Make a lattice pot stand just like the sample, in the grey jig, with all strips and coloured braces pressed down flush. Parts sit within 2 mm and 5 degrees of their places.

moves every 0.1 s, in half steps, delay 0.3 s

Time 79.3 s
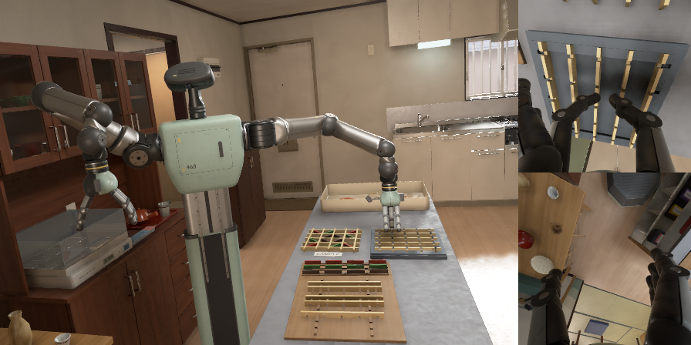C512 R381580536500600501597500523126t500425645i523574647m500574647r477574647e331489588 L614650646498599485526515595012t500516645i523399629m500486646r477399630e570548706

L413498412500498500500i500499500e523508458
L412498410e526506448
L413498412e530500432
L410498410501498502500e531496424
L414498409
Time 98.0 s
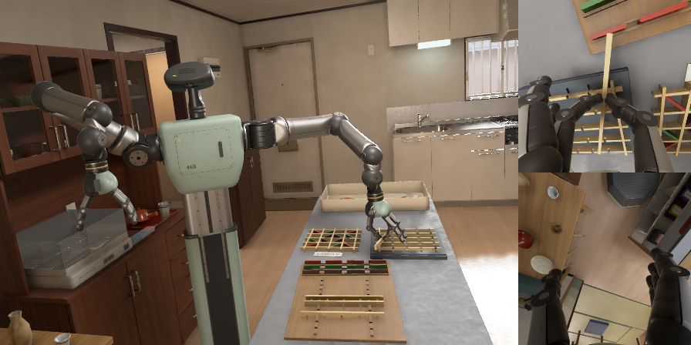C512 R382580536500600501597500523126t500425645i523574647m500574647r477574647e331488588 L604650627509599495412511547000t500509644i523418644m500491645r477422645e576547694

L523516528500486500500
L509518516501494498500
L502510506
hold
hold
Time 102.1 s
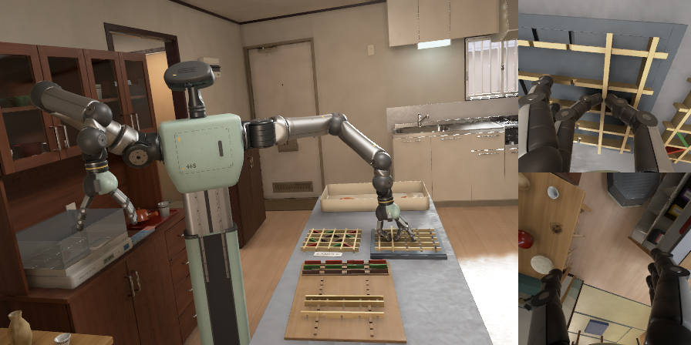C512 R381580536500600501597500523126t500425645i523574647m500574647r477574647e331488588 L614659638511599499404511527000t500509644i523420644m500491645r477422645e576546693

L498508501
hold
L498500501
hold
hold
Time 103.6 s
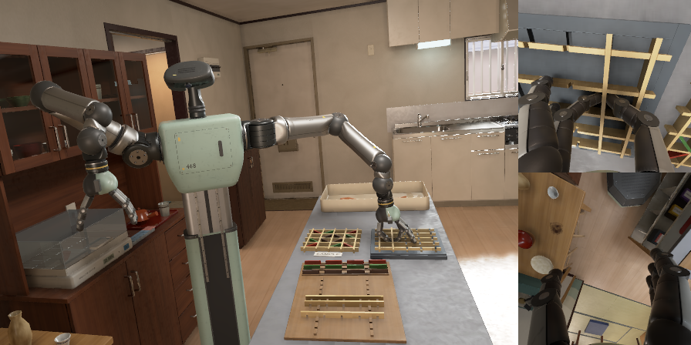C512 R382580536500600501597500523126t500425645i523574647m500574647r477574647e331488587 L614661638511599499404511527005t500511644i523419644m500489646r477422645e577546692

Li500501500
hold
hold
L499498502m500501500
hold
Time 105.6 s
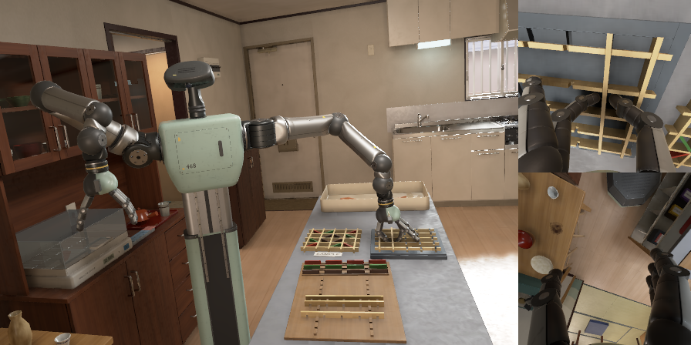C512 R382580536500600501597500523126t500425645i523574647m500574647r477574647e331488588 L614661638511599499404511527014t500517645i523406637m500485646r477405635e577546692

hold
L497490503t500499500m500501500
L497476503t500494498i500501501m500509497r500501501
L491460492500504500500t500499500i500500499m500501500r500499499e494502514
L480450477500510500500t500496499i500501500m500506498r500501500e496506507
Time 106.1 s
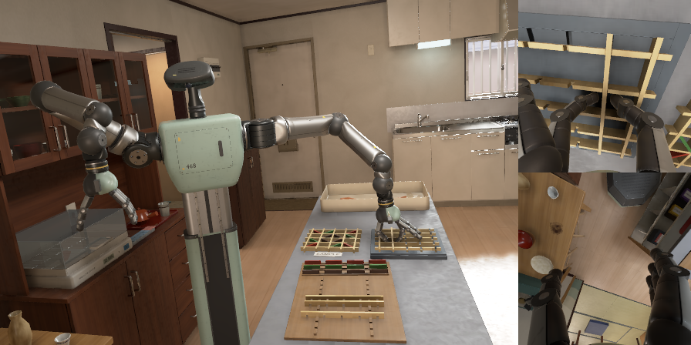C512 R382580536500600501597500523126t500425645i523574647m500574647r477574647e331488588 L614661638511599499404511527016t500518645i523398630m500484646r477398630e576546693

L463458453500518500500t500490497i500504503m500513495r500504504
L443478421500530500500t500500501i500498499m500498501r500499499
L428492401500538500500i500499499
L422498394500540500500t500505502i500498498
L423498398498540501500
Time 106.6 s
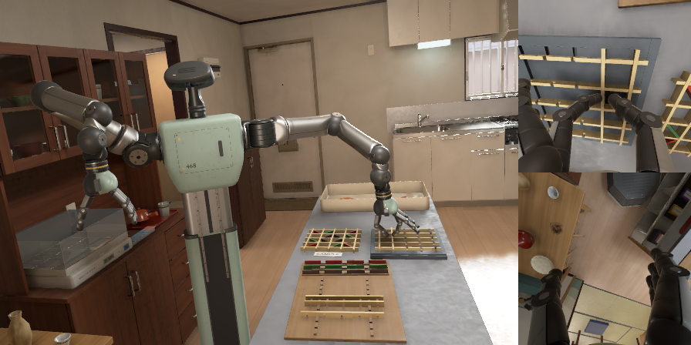C512 R381580536500600501597500523126t500425645i523574647m500574647r477574647e331488587 L608651630511599498408511537000t500511643i523400631m500494643r477400631e577547692

L421498397498540501500
L423498398499540502500t500501500
L422498394499540502500
L423498396498540501500
L422498394498540501500
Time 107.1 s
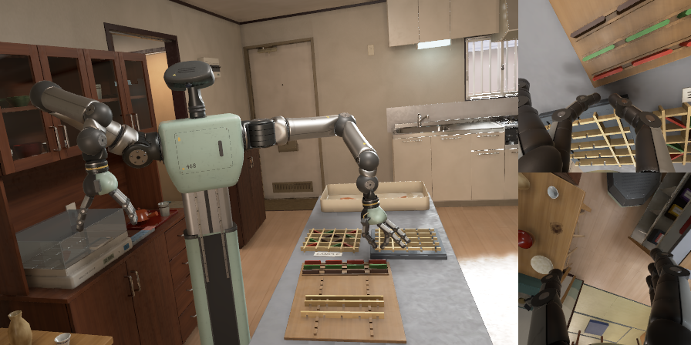C512 R382580536500600501597500523126t500425645i523574647m500574647r477574647e331488588 L587651601510599493429512569011t500515645i523398629m500486646r477397629e583547670

L422496394498540501500e490502386
L423496396498540501500e484494386
L425498397498540501500e474498387
L423496396501542502500
L421498398501540502500
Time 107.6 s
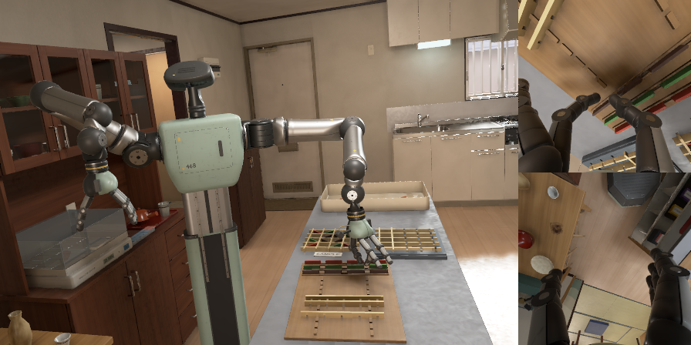C512 R381580536500600501597500523126t500425645i523574647m500574647r477574647e331489588 L566650572505599489460512591012t500515645i523398629m500486646r477397629e582547640

L423498396498540501500
L426498401498538501500
L433498411498534501500e441502409
L443500423498530501500e441498422
L454504439498524501500
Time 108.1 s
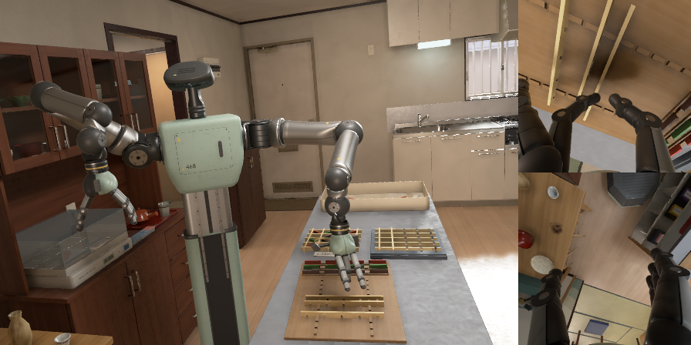C512 R381580536500600501597500523126t500425645i523574647m500574647r477574647e330489588 L545650543500599489498511599012t500516645i523398629m500486646r477397629e569549611

L468512457498516501500
L484522482500510500500
L494514494
L500506500
L501500502498500501500
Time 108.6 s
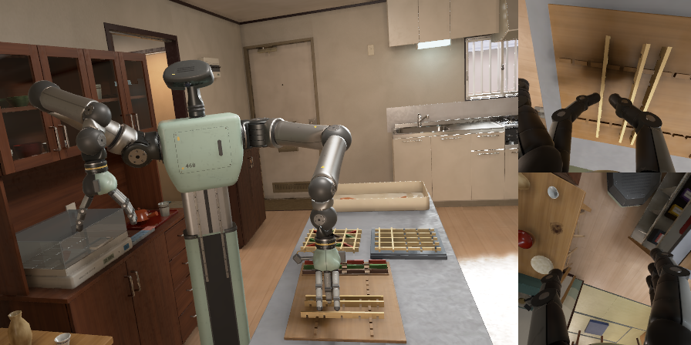C512 R381581536500600501597500523126t500425645i523574647m500574647r477574647e330488588 L532653525497599489520512597012t500516645i523398629m500486646r477397629e557550596

hold
hold
hold
L501498502
hold
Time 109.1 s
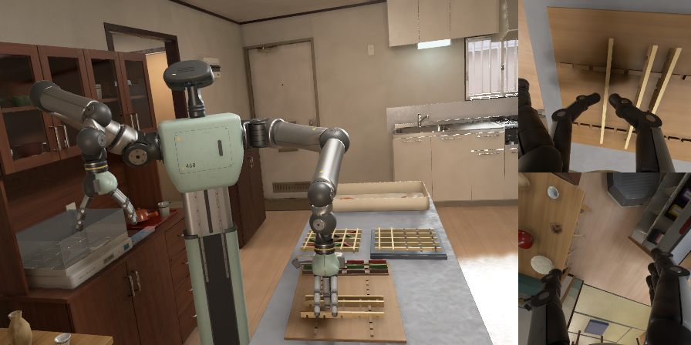C512 R381580536500600501597500523126t500425645i523574647m500574647r477574647e330488588 L532654525497599488521512597012t500516645i523398629m500486646r477397629e557551596

hold
L501498504
hold
L501498502
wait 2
L501520502
L502538501
L503534503
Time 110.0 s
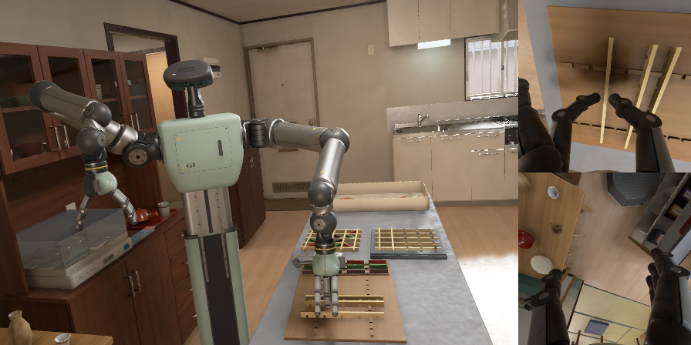C512 R381580536500600501597500523126t500425645i523574647m500574647r477574647e330488588 L532654525497599488521512597012t500516645i523398629m500486646r477397629e557551596

L501518502t500498500m500501500
L499506502t500495500m500504500
L499502504
Lt500495500m500505500
L501500502t500495500m500505500
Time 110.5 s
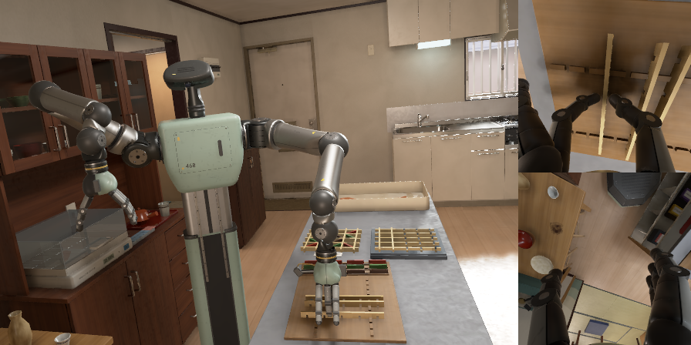C512 R381580535500600501597500523126t500425645i523574647m500574647r477574647e330488588 L532661524497599488521512597011t500515645i523398629m500486646r477397629e556555596

Lt500499500m500501500
Lt500493496i500501501m500511494r500502502
L499498502t500486492i500503503m500523487r500505504
L499486502t500480489i500506505m500530482r500506505
L501470504i500506505m500528483r500506505
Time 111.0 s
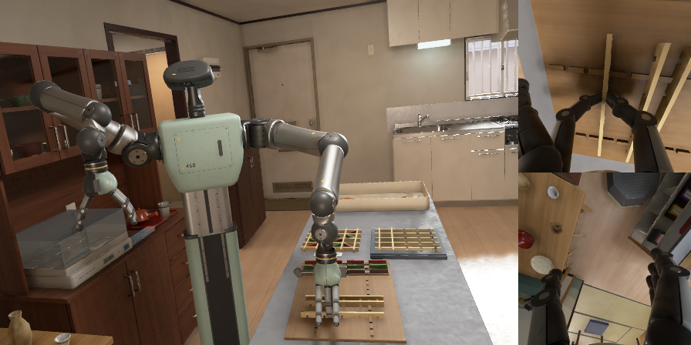C512 R381580536500600501597500523126t500425645i523574647m500574647r477574647e330488588 L532662525497599488521512597003t500511645i523398629m500490647r477397629e556555596

L509454510500496500500i500506505r500506505
L523446522500490500500i500506505r500506505
L549454546500482500500i500507505r500507505e544474541
L575472567500474500500i500507504r500507504e556476567
L587488580500468500500i500507504r500507504
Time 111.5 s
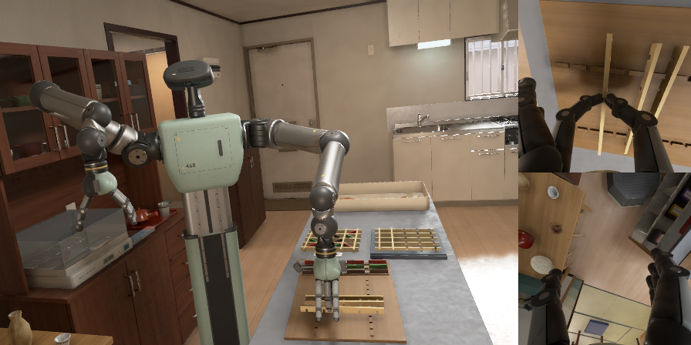C512 R381580535500600501597500523126t500425645i523574647m500574647r477574647e330488588 L533655526497599488519512597000t500509644i523404635m500492646r477405635e560550599

L591494581500466500500i500507504r500507504
L592500583502466499500i500507504r500507504
L594498584502466499500i500507504r500507503
L590498583500466500500i500506503
L590500583500466500500i500505502r500504502e527492582
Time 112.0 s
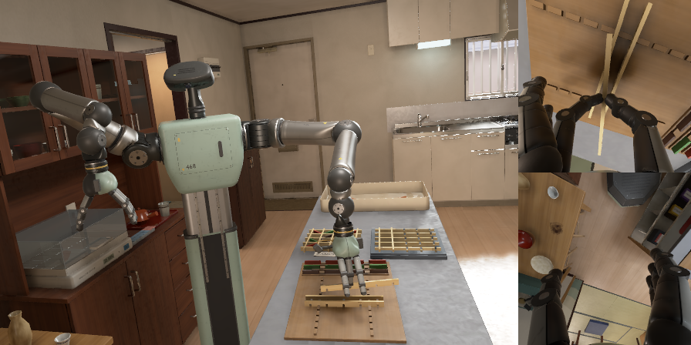C512 R381580536500600501597500523126t500425645i523574647m500574647r477574647e330489588 L555649545500599488492512599000t500509644i523415641m500492646r477415642e575548621

L590500583500468500500
L590498583502466499500
L592498583502466499500
L589498582499466498500
L591498585499466498500
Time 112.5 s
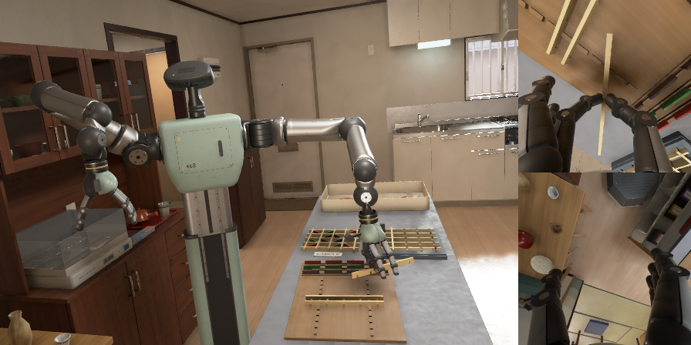C512 R381580536500600501597500523126t500425645i523574647m500574647r477574647e330488588 L581650567504599489460512591000t500509644i523423645m500492646r477422645e582547645

L592498583502466499500
L591498581502466499500
L589498582500466500500
L588498582499466498500
L590496583499466498500
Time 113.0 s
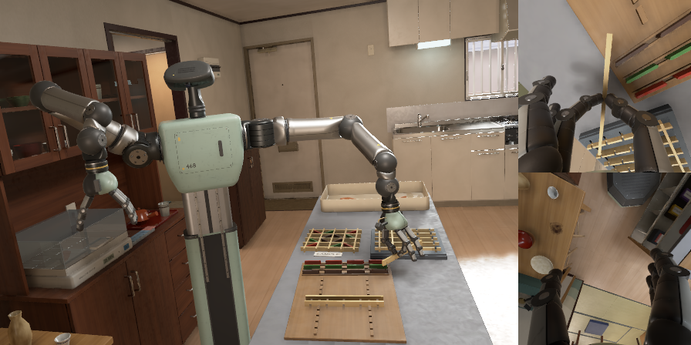C512 R381580536500600501597500523126t500425645i523574647m500574647r477574647e330488588 L607650590507599491433511573000t500509644i523423645m500492646r477422645e583547662

L589496582500466500500
L589496582502466499500
L578498572501470498500
L570500566501474498500
L558506553499478498500
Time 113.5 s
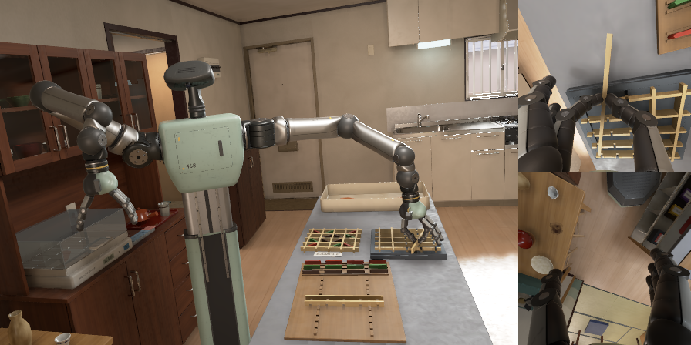C512 R382580536500600501597500523126t500425645i523574647m500574647r477574647e330488588 L633650612509599494413511548000t500509644i523423645m500492646r477422645e583547668

L541512540499484498500
L525516526501490498500
L510514512
L501508504
hold
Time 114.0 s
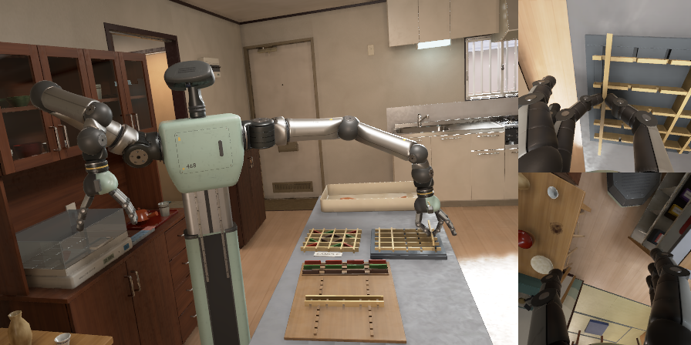C512 R382580536500600501597500523126t500425645i523574647m500574647r477574647e330488588 L649652627511599497405511529000t500509644i523423645m500492646r477422645e583549664

hold
hold
hold
L498498501500498500500
hold
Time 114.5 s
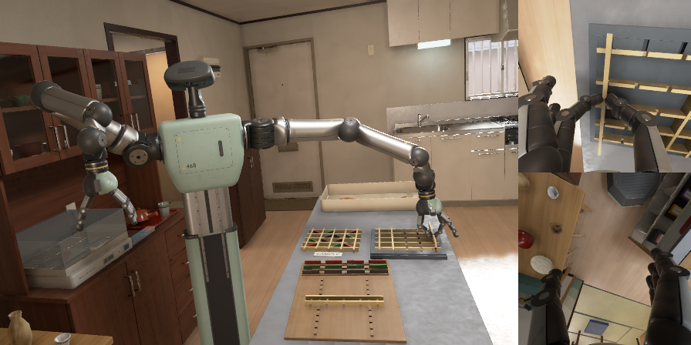C512 R381580536500600501597500523126t500425645i523574647m500574647r477574647e330488588 L650654628511599497405512528000t500509644i523423645m500492646r477422645e583550663

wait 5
L496496501
hold
hold
hold
L498498501498500501500
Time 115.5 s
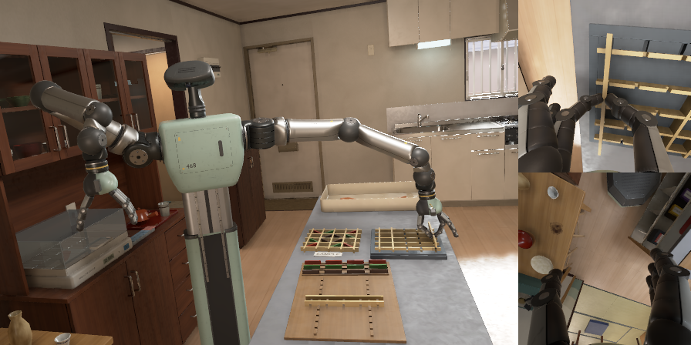C512 R382580536500600501597500523126t500425645i523574647m500574647r477574647e330488588 L650654627511599497405512527000t500509644i523423645m500492646r477422645e583550663

L498500501494500502500
L498502501
L498504501498500501500
L496504501
L494502502
hold
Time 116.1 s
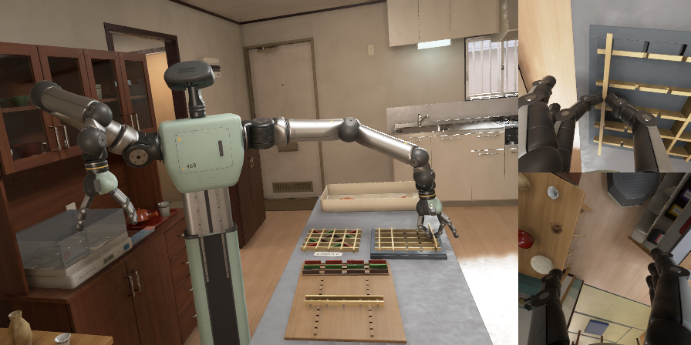C512 R382580536500600501597500523126t500425645i523574647m500574647r477574647e330488588 L650655627510599495404511527000t500509644i523423645m500492646r477422645e583550663

L498498501
L500500500
L496502501
L495502504502500499500
L497504503
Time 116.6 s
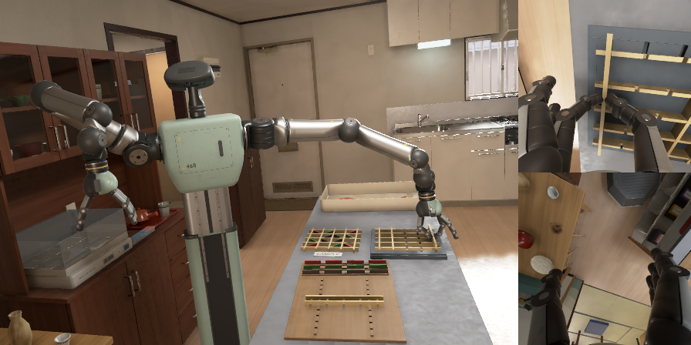C512 R381580536500600501597500523126t500425645i523574647m500574647r477574647e330488588 L650656627510599495404511527000t500509644i523423645m500492646r477422645e583551663

L498504501502500499500
L498504501
L499502502502500499500
L499500504
L497500505
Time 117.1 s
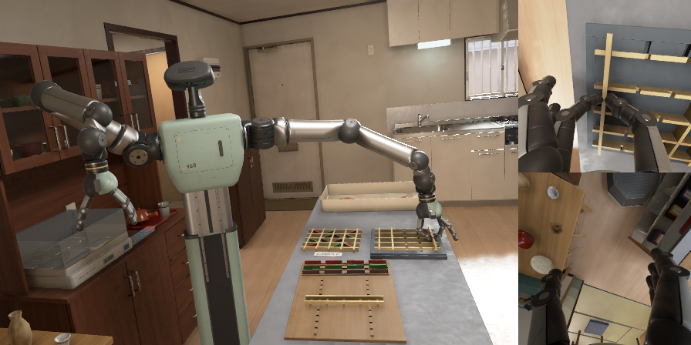C512 R382580536500600501597500523126t500425645i523574647m500574647r477574647e330488588 L650658627510599496404511527000t500509644i523423645m500492646r477422645e583551662

L498500507
L499500504499500498500
L498502501498500494500
L496504499498500492500
L496506501498500494500
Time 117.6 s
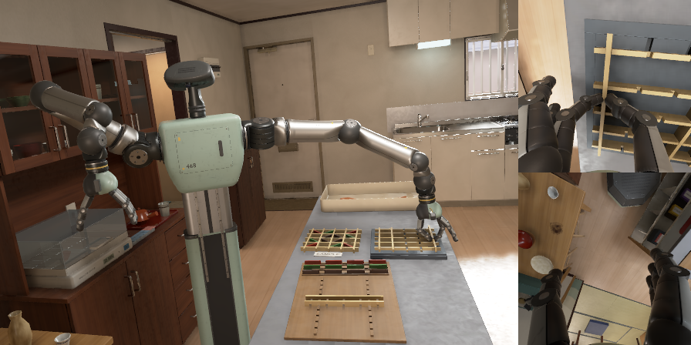C512 R381580536500600501597500523126t500425645i523574647m500574647r477574647e330488588 L650659628511599497404511527000t500509644i523423645m500492646r477422645e583552662

L496506501499500496500
hold
hold
L498498501
Lt500484491m500526485
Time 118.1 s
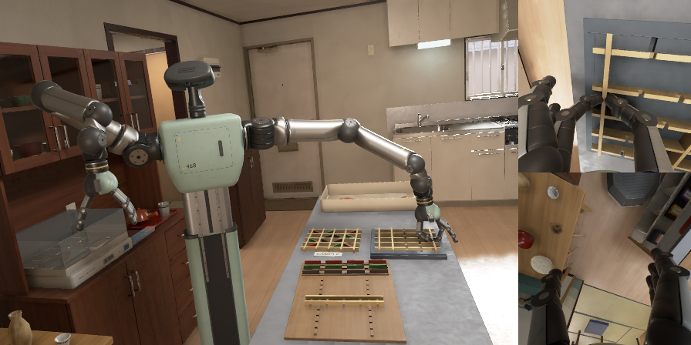C512 R382580536500600501597500523126t500425645i523574647m500574647r477574647e330488588 L650661628515599496405516527000t500509644i523423645m500492646r477422645e583551665

L498496501t500492497m500512495
Lt500501500m500500501
Lm500499500
hold
Lt500500499m500500499
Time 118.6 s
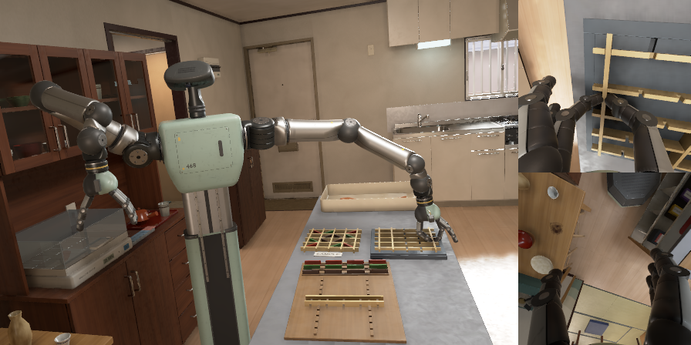C512 R382580536500600501597500523126t500425645i523574647m500574647r477574647e330488588 L650660628515599496405516527001t500510644i523423645m500491646r477422645e583551665

Lt500501499m500499499
Lt500502499m500498499
Lt500502500
Lm500499500
Lt500502501i500489495r500490495
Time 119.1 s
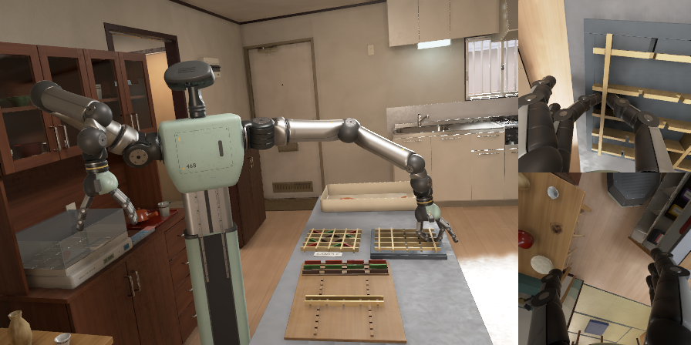C512 R382580536500600501597500523126t500425645i523574647m500574647r477574647e330488588 L650660628515599496405516527005t500512644i523423645m500489646r477422645e583551665

L497496503t500502501i500486493m500499501r500486492
L497486503t500502501i500486492r500483489
L496472501i500487491m500499501r500484489
L486458494500504500500t500502500i500488491
L471450481500512500500i500490492r500492494
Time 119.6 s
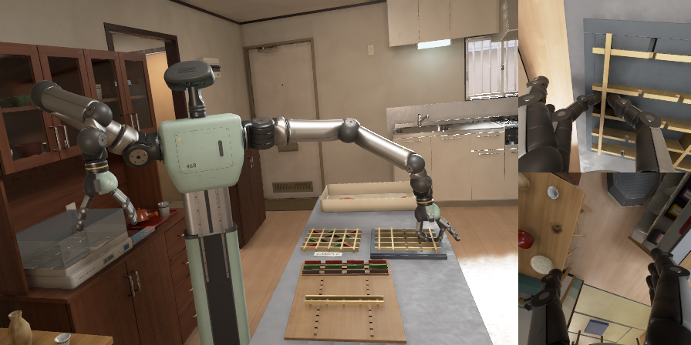C512 R382580536500600501597500523126t500425645i523574647m500574647r477574647e330488588 L650659628515599496405516527009t500514645i523411639m500487646r477410639e583550666

L442460461500522500500t500501500
L416480442500532500500
L399494428501538502500
L396498427501538502500
L396498425501540502500
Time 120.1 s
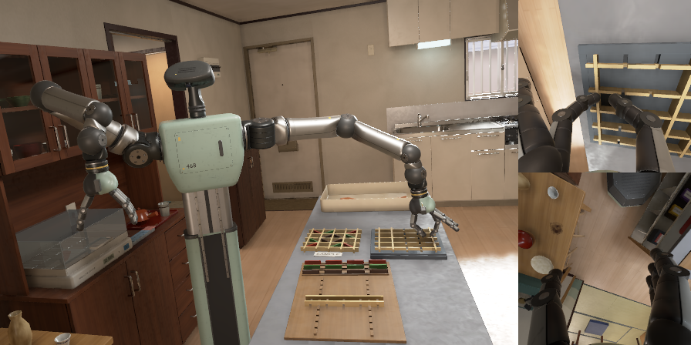C512 R381580536500600501597500523126t500425645i523574647m500574647r477574647e330488588 L638650619515599493411516542012t500515645i523398630m500486647r477398630e582546674

L396498427501540502500
L394500427501540502500
L392498426499540502500
L396498427501540502500
L396498425501540502500
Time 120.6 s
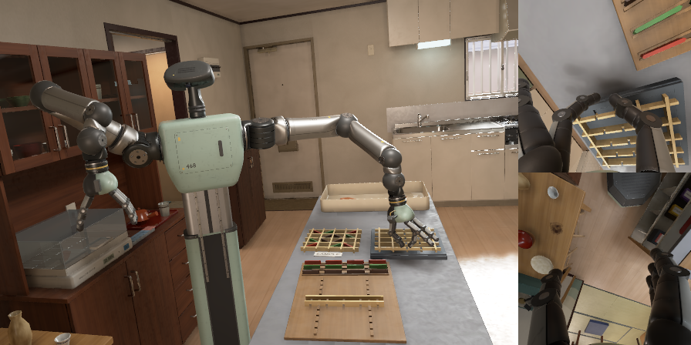C512 R382580536500600501597500523126t500425645i523574647m500574647r477574647e331488588 L609650599510599489433515573012t500515645i523398629m500486647r477398630e583547671

L393498424501542502500e504506430
L394498427501540502500
L396496425501538502500
L394498426502540501500
L396498427500540500500
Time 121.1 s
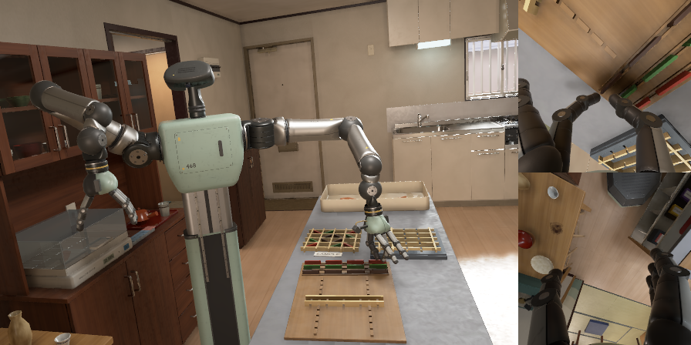C512 R382580536500600501597500523126t500425645i523574647m500574647r477574647e331488588 L581650578505599486465514593012t500515645i523398629m500486647r477398630e583549655

L394498426500540500500e476508401
L402498431501538502500e473502406
L409496434501536502500
L426502449500528500500
L442508459500522500500
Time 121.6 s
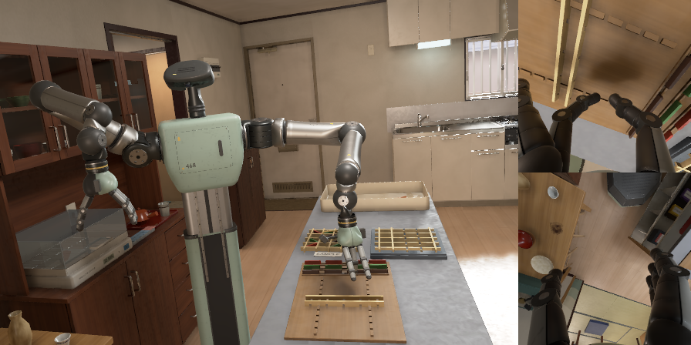C512 R381580536500600501597500523126t500425645i523574647m500574647r477574647e330488588 L552650557499599487502513599012t500515645i523398629m500486647r477398630e578551630

L461516474500516500500
L479518487
L493514496500502500500
hold
hold
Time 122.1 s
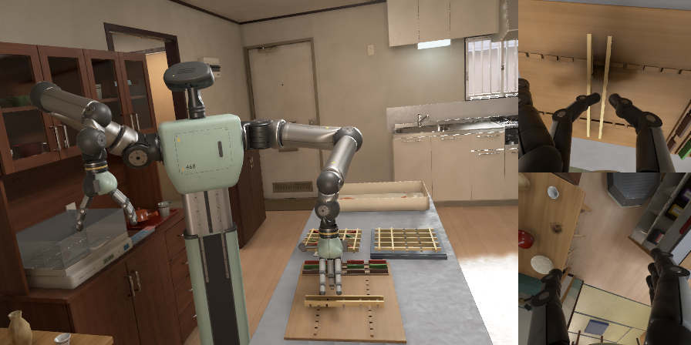C512 R381580536500600501597500523126t500425645i523574647m500574647r477574647e330489588 L538653547497599488520512597012t500516645i523398629m500486647r477398630e572554616

L499498504
hold
hold
hold
hold
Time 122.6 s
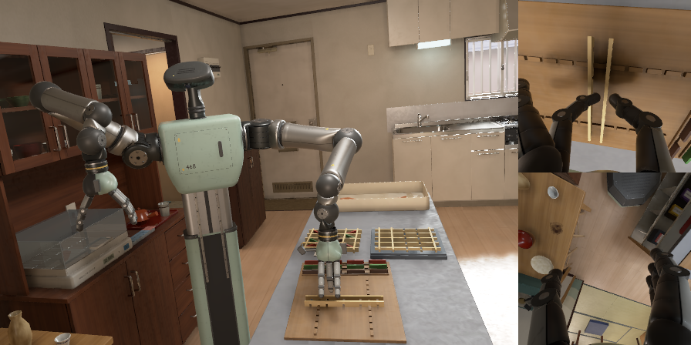C512 R381580536500600501597500523126t500425645i523574647m500574647r477574647e330489588 L538654547497599488521512597012t500516645i523398629m500486647r477398630e572554616

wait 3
L501498502
hold
L501500502
hold
hold
L501510502
L502522501498500501500
L502526501
L500522500
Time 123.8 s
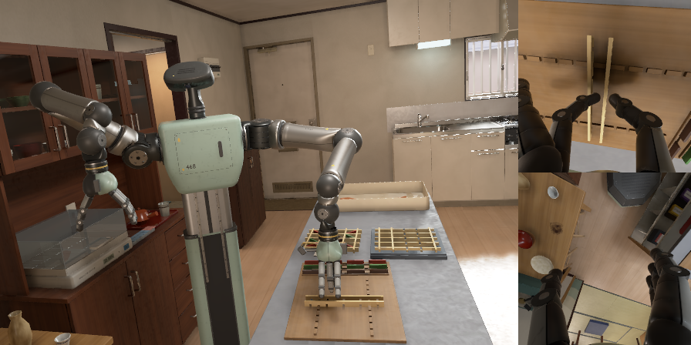C512 R381580536500600501597500523126t500425645i523574647m500574647r477574647e330489588 L538655547497599488521512597012t500516645i523398629m500486647r477398630e572555616

L499518502
L499512502t500499500m500502500
L501506502t500495500m500505500
L501504502m500505500
Lm500505500
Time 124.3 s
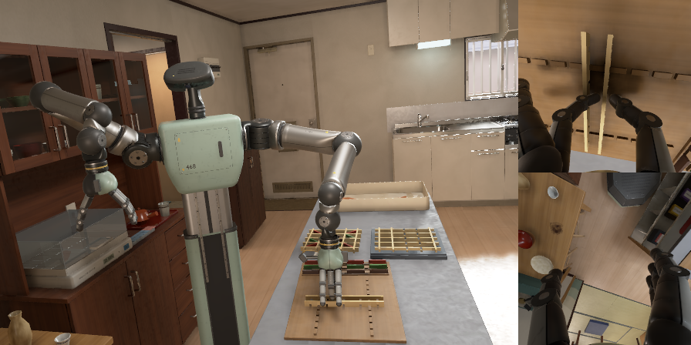C512 R381580536500600501597500523126t500425645i523574647m500574647r477574647e330489588 L538661547496599488520513597011t500515645i523398629m500486647r477398630e571558616

Lt500495500m500505500
Lt500497499m500506498
Lt500490495i500504503m500517491r500502502
L499496502t500483491i500506505m500528483r500505504
L501484502t500481489i500506505m500530481r500508506
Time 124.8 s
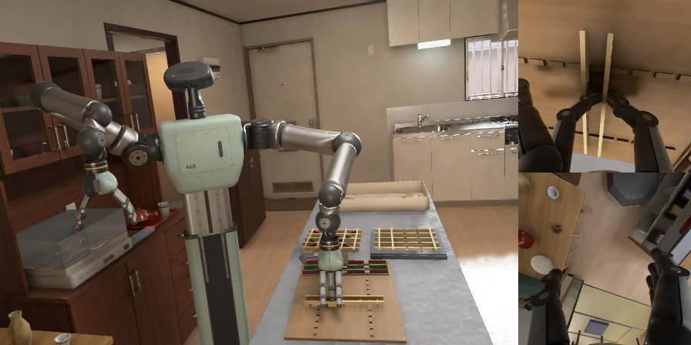C512 R381580536500600501597500523126t500425645i523574647m500574647r477574647e330489588 L538662547496599488521513597003t500511645i523398629m500491648r477398630e571558616

L503468503t500481490i500506505r500507506
L510452514500496500500i500506505r500506505e510476512
L523444528500488500500i500507505r500507504e519468530
L552458555500474500500i500507504r500506504
L576476579500462500500i500507504r500504503
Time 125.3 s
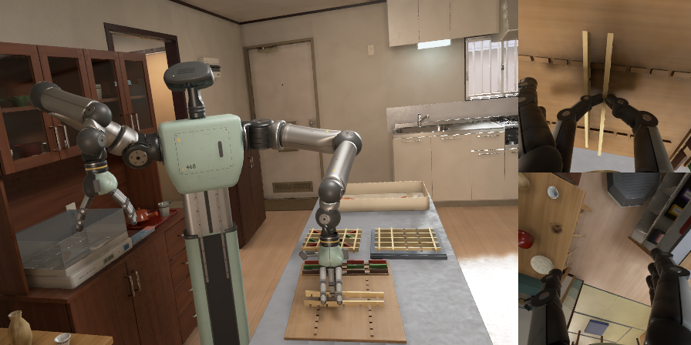C512 R381580535500600501597500523126t500425645i523574647m500574647r477574647e330488588 L540656548497599488519513597000t500509644i523406636m500492646r477406636e573555618

L588488590500456500500i500507504r500507504
L592496596502454499500i500507504r500505503
L589500594502454499500i500507504r500501501
L591500594500454500500i500506503r500502501
L589498594500456500500r500501500
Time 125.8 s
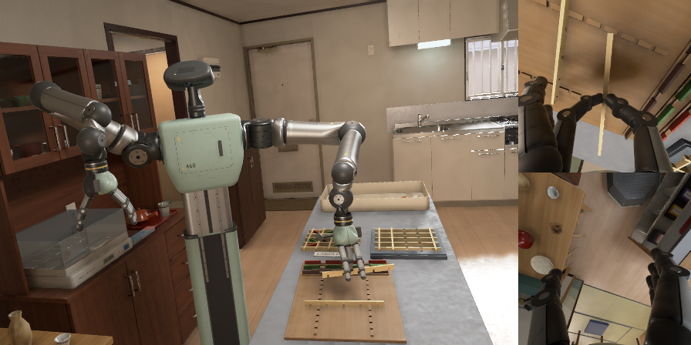C512 R381580536500600501597500523126t500425645i523574647m500574647r477574647e330488588 L560649568501599488485512598000t500509644i523416642m500492646r477416643e582551642

L587498593502456499500i500503501r500500499
L589498594502454499500r500501500
L589498592500456500500r500503502
L591498594499456498500r500505503
L589498594501454498500
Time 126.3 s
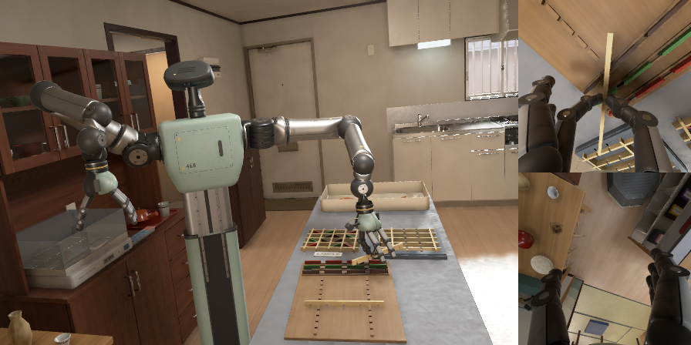C512 R381580536500600501597500523126t500425645i523574647m500574647r477574647e330488588 L585650594506599490445511583000t500509644i523422645m500492646r477416642e583547668

Re505500496 L591498594502454499500r500501500e487496552
L589498592500456500500
L582498586499458498500
L572500579501462498500r500502500
L558504562502470499500
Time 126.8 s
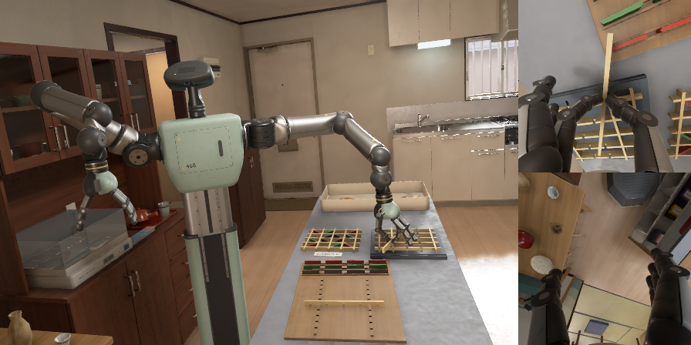C512 R381580536500600501597500523126t500425645i523574647m500574647r477574647e331488587 L611650619509599493415511552000t500509644i523423645m500492646r477420645e579544685

L543510545500478500500
L528516529499486498500
L512518517501492498500
L502510506
hold
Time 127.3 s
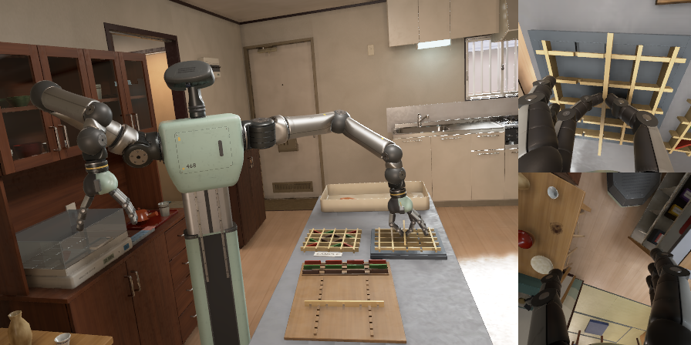C512 R382580536500600501597500523126t500425645i523574647m500574647r477574647e331488587 L626653634511599497405511528000t500509644i523423645m500492646r477422645e579544688

hold
hold
L499498502
hold
hold
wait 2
